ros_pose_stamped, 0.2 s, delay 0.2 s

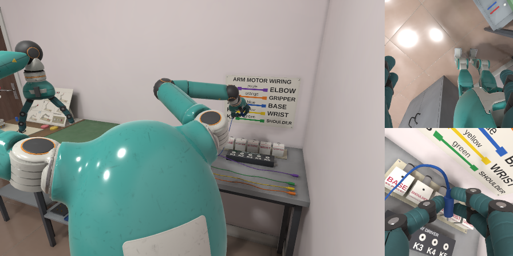R 422 -632 1073, 45 -64 -63, -28 -77 57, 5, tips 0 -12 145, 12 9 146, -12 11 146. L 366 244 1180, 0 0 -100, 0 -100 0, 126, tips 0 75 145, 12 -74 147, -12 -74 147. Base. Camera -541 104 1453, 85 -39 -36, -42 -91 -1
right_pose: {position: {x: 0.4220, y: -0.6316, z: 1.0727}, orientation: {x: 0.900, y: -0.057, z: 0.272, w: 0.336}}
right_gripper: {position: 0.0053}
right_thumb: {thumb_x: 0.0000, thumb_y: -0.0124, thumb_z: 0.1447}
right_index: {index_x: 0.0115, index_y: 0.0094, index_z: 0.1455}
right_middle: {middle_x: -0.0115, middle_y: 0.0107, middle_z: 0.1456}
left_pose: {position: {x: 0.3657, y: 0.2439, z: 1.1803}, orientation: {x: 1.000, y: 0.000, z: 0.002, w: 0.002}}
left_gripper: {position: 0.1261}
left_thumb: {thumb_x: 0.0000, thumb_y: 0.0751, thumb_z: 0.1454}
left_index: {index_x: 0.0115, index_y: -0.0740, index_z: 0.1466}
left_middle: {middle_x: -0.0115, middle_y: -0.0740, middle_z: 0.1465}
base: {forward: 0.0000, left: 0.0000, turn_left: 0.000}

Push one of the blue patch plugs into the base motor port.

right_pose: {position: {x: 0.4695, y: -0.6257, z: 1.0553}, orientation: {x: 0.841, y: -0.137, z: 0.374, w: 0.366}}
right_gripper: {position: 0.0000}
right_thumb: {thumb_x: 0.0000, thumb_y: 0.0096, thumb_z: 0.1329}
right_index: {index_x: 0.0115, index_y: -0.0076, index_z: 0.1380}
right_middle: {middle_x: -0.0115, middle_y: -0.0068, middle_z: 0.1373}
left_pose: {position: {x: 0.3659, y: 0.2437, z: 1.1793}, orientation: {x: 1.000, y: 0.000, z: 0.001, w: 0.002}}
base: {forward: -0.0001, left: -0.0002, turn_left: 0.000}
